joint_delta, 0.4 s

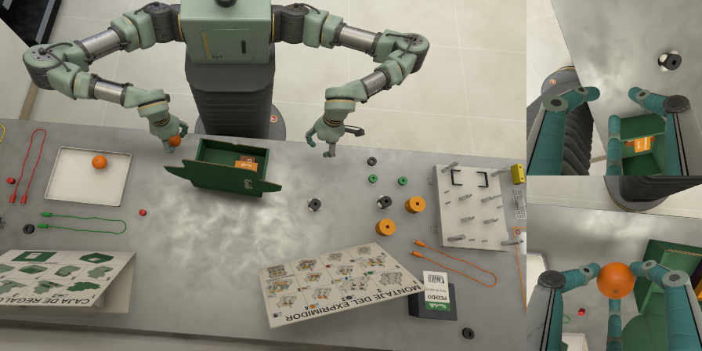R joints 117 45 -108 128 135 -96 49, 379 -192 133, 0 0 -100, 51 86 0, 46, tips 0 -29 146, 28 15 146, -27 16 146. L joints 116 64 -101 123 134 -108 -72, 416 311 160, 14 -1 -99, 96 26 13, 44, tips 0 30 147, 26 -15 147, -26 -15 147. Torso joints 330. Base. Camera 830 87 1149, -30 2 -95, 1 100 2

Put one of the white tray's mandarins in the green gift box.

R489329510412495560598485t500509497i489494496m511494496 L501501500501500500500499t500500500i500500500m500500500 B500500500
